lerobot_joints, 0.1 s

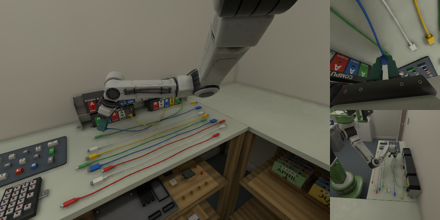R joints 41 50 -102 109 42 -69 15, 811 204 56, 23 35 -91, -84 54 0, 19. Torso joints 550. Base. Camera 167 245 419, 78 -44 -45, -51 -86 -3
{"j1.pos": 41.1, "j2.pos": 50.0, "j3.pos": -101.7, "j4.pos": 109.0, "j5.pos": 42.5, "j6.pos": -69.4, "j7.pos": 14.8, "grip.pos": 20, "t1.pos": 550.0, "forward.pos": 0.0, "left.pos": 0.0, "turn_left.pos": 0.0}

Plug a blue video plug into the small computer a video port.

{"j1.pos": 40.9, "j2.pos": 47.7, "j3.pos": -100.6, "j4.pos": 108.9, "j5.pos": 36.8, "j6.pos": -72.2, "j7.pos": 24.2, "grip.pos": 0, "t1.pos": 550.4, "forward.pos": 0.1, "left.pos": 0.0, "turn_left.pos": 0.0}
